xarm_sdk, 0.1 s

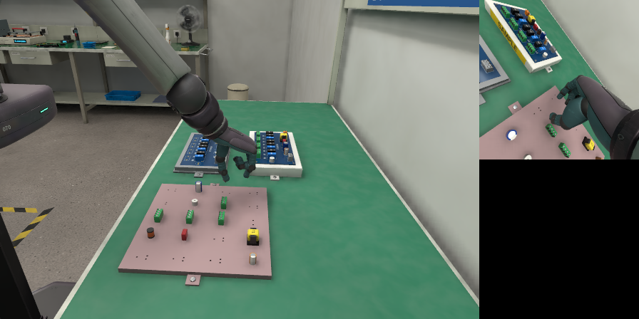R 610 57 59, 0 0 -100, 90 44 0, 21, tips 15 22 124, 15 72 126, 7 44 74, -10 40 66, -21 39 60. Base. Camera 646 -589 422, -4 89 -45, 100 6 2
arm.set_servo_cartesian([609.5, 56.9, 58.7, -179.8, -0.1, 115.9])
arm.set_gripper_position(190)
arm.move_thumb(14.8, 21.6, 124.3)
arm.move_index(14.8, 72.4, 125.5)
arm.move_middle(6.7, 43.6, 73.6)
arm.move_ring(-9.7, 40.4, 65.9)
arm.move_little(-21.4, 39.1, 59.8)
base.move(0.0, 0.0, 0.0)

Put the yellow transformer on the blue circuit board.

arm.set_servo_cartesian([627.0, -14.0, 59.0, -180.1, 0.1, 102.4])
arm.set_gripper_position(188)
arm.move_thumb(15.0, 21.1, 124.3)
arm.move_index(15.6, 72.1, 125.5)
arm.move_middle(6.7, 43.7, 73.8)
arm.move_ring(-9.8, 40.5, 65.5)
arm.move_little(-20.7, 38.8, 59.2)
base.move(0.0, -0.1, 0.0)
